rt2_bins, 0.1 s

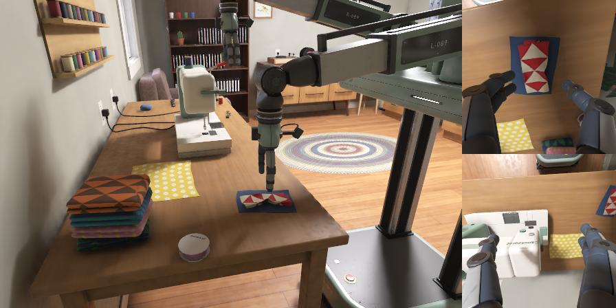R 622 -223 338, 0 0 -100, 0 100 0, 126, tips 0 -75 146, 12 74 147, -12 74 147. L 612 180 85, 0 0 -100, 21 98 0, 75, tips 0 47 146, 12 -46 147, -12 -45 147. Camera 835 818 432, -18 -90 -39, -98 21 -2

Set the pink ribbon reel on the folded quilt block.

0 128 128 128 128 128 128 0 128 128 128 128 128 128 128 128 128 136 133 132 127 120 133 86 128 133 128 128 123 128 128 122 128
